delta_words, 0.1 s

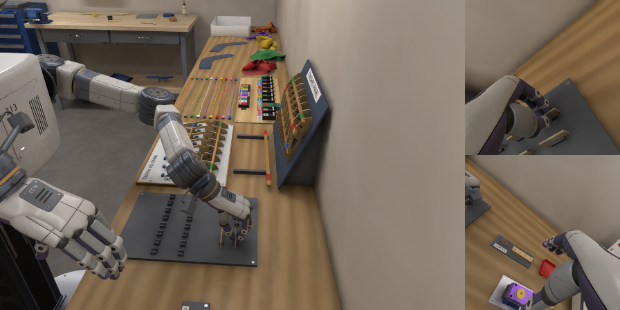R -218 383 328, 0 100 -1, 100 0 -7, 96, tips 15 -12 123, 21 106 124, 4 106 125, -13 107 122, -28 104 102. L 14 623 597, 6 100 0, -100 6 7, 0, tips 15 -40 124, 23 -53 125, 6 -53 125, -10 -40 64, -21 -39 57. Base. Camera 646, 0 54 84, 100 -1 0

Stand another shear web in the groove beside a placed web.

R right 0 L up 6 open 1t502486494i499506498m500507497r500500497l501500498 B500500500
